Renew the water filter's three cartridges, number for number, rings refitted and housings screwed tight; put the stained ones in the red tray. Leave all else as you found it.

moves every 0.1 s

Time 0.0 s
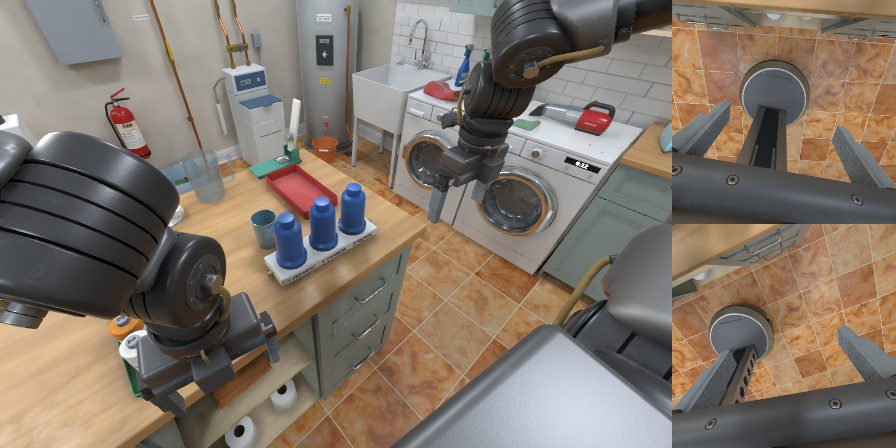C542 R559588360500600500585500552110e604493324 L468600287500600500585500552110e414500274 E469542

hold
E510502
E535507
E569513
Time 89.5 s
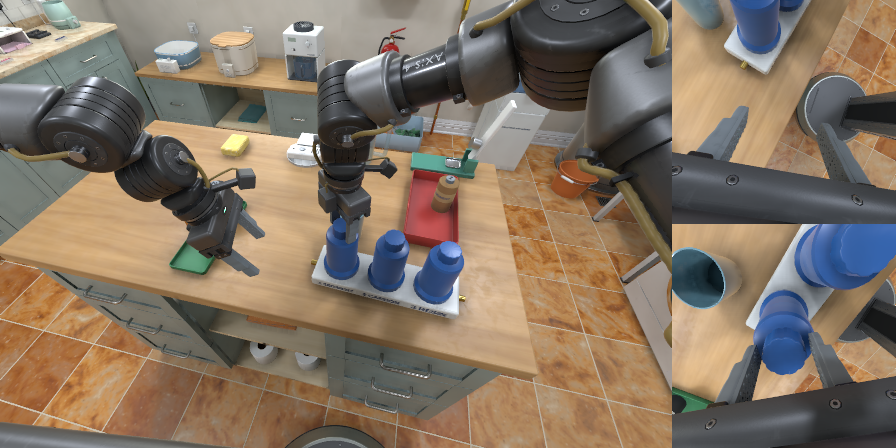C549 R505617349500600500557500418052e552517319 L466610330542591502505500400074e378535314 E505549

hold
hold
R500500499
R500500499499500500500
hold
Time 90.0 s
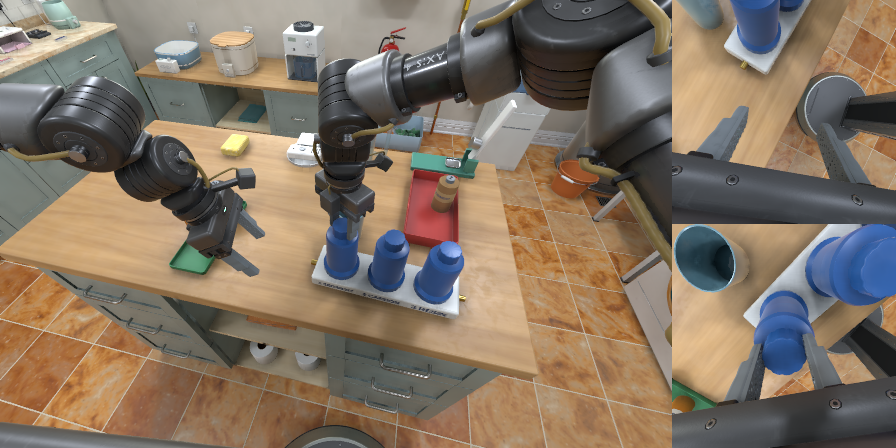C549 R505616349500600500569500427041e552516319 L466610330542591502505500400074e378535314 E505549

R500500499500509500500
R500500499500522500500
R500500499500538500500
R500500499500551500500
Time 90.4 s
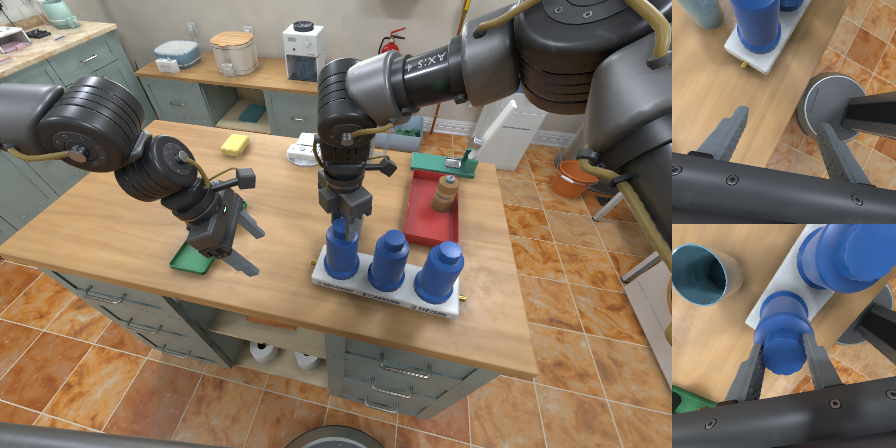C549 R505616349500600500548500412041e553518319 L466610330542591502505500400074e378535314 E505549

R500500499500559500500
R500500499500561500500
R500500500500561500500
R500500500500562500500
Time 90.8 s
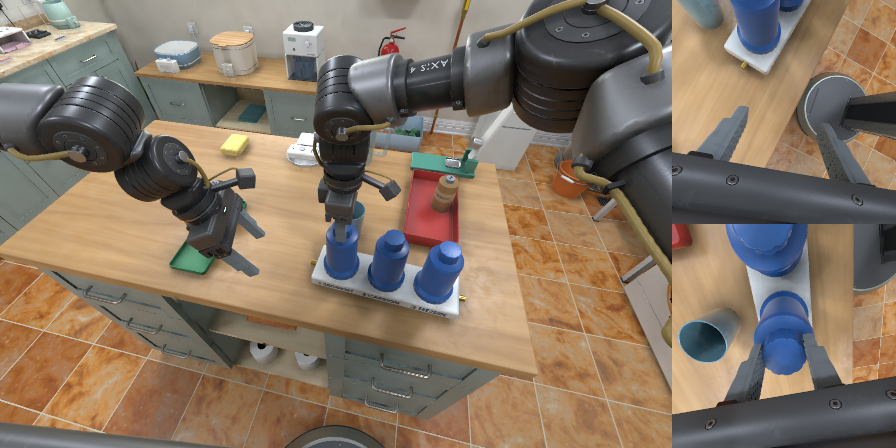C549 R505617349501600500472500404041e556524322 L466610330542591502505500400074e378535314 E505549

R500500500500562500500
R500500500500562500500e502506502
R500501501501561500500e500500500
R500501501501561500500e499497499
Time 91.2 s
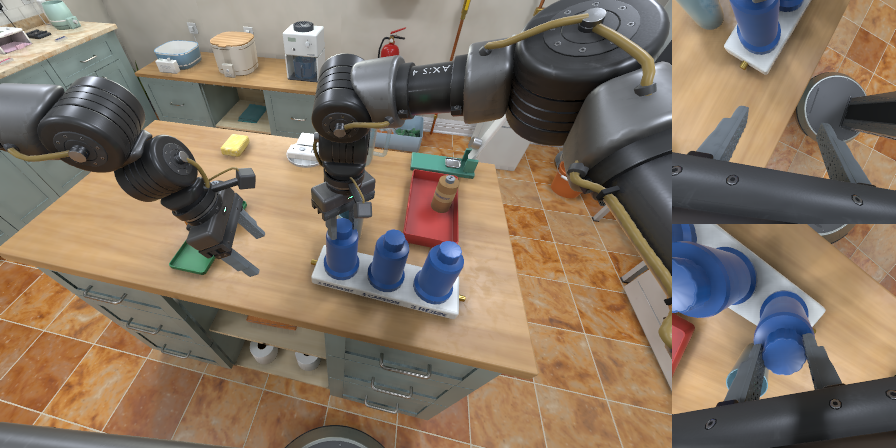C548 R505617349500600499411500454041e557527323 L466610330542591502505500400074e378535314 E505549

R501501501501562499500e499498499
R501501501501562499500
R501501501500562499500e499500500
R501501501500562499500e499500500
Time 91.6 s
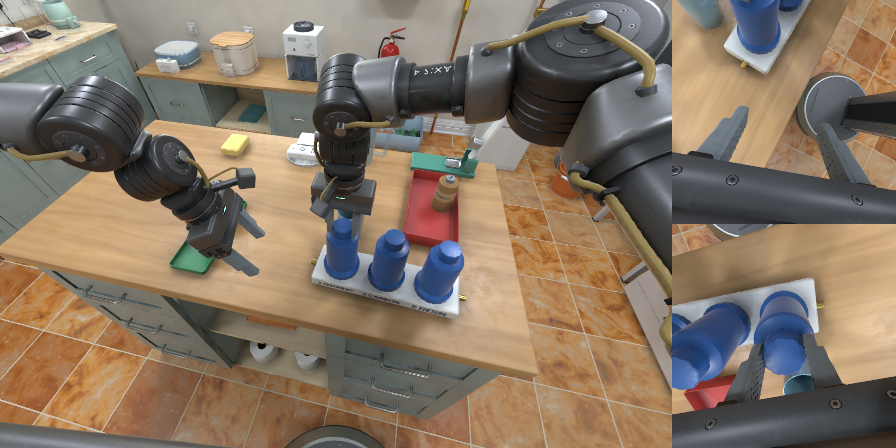C548 R505617349500600499406500533041e558528323 L466610330542591502505500400074e378535314 E505549

R502501501500562499500e498497499
R502501501500562499500e498498499
R502501501500562499500e498500500
R502501501500562499500e498501500
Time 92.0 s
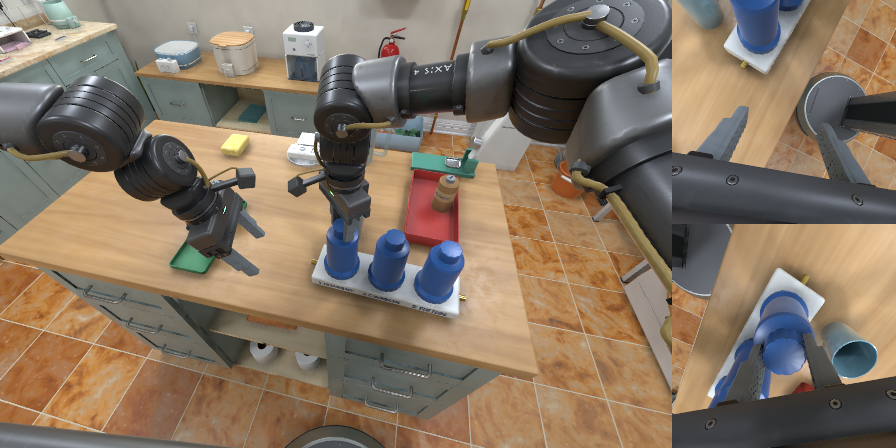C548 R505617349499600500460500592041e558527323 L466610330542591502505500400074e378535314 E505549

R502501500500561499500e498501500
R502501500499562499500e498498499
R502501500499556499500
R502501500499548499500e499504501
